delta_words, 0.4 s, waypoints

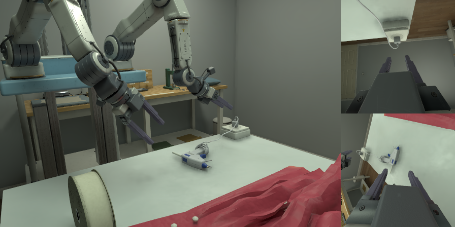R -55 216 692, 55 77 33, -43 60 -67, 60. L 218 221 1015, 71 56 43, -52 0 85, 40. Camera 1242, -1 23 97, 100 4 0

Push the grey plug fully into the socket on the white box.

R right 0 tipaway 0 L left 5 up 20 near 2 tipaway 0
